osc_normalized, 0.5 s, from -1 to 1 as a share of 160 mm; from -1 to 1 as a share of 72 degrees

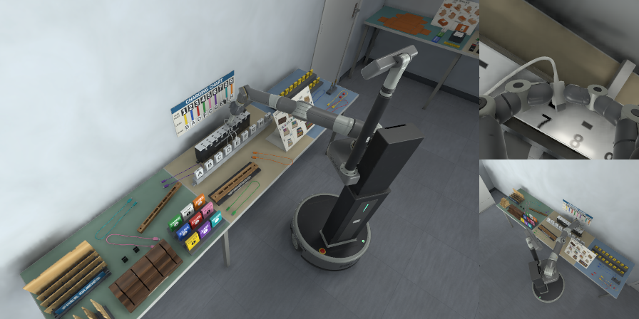R 644 663 132, 20 35 -91, 90 -44 3, 11, tips 0 -19 157, 30 115 165, 0 15 159, -30 113 167. Base. Camera -813 938 1442, 63 -15 -76, -23 -97 0

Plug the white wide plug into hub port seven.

[-0.083, 0.023, 0.228, 0.005, -0.036, 0.006, 1.00, 0.000, 0.023, -0.008, 0.000, -0.032, 0.023, 0.000, -0.029, -0.009, 0.000, -0.018, 0.020, 0.000, 0.000, 0.000]
